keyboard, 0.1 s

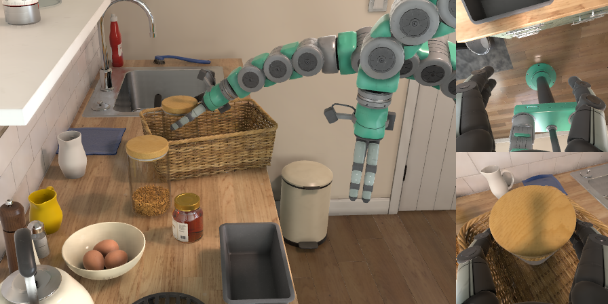R -122 599 1401, -80 57 20, 24 0 97, 119, tips 0 -69 146, 12 67 146, -12 67 147. L 253 509 908, -4 100 1, 21 0 98, 122, tips 0 70 146, 12 -69 147, -12 -69 147. Camera 745, 0 45 89, 100 0 0

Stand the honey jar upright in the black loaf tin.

R> d18 r14 s4 L> a19 f6 w8 j2 x4 thumb 0 1 1 index 0 -1 1 middle 0 -1 1
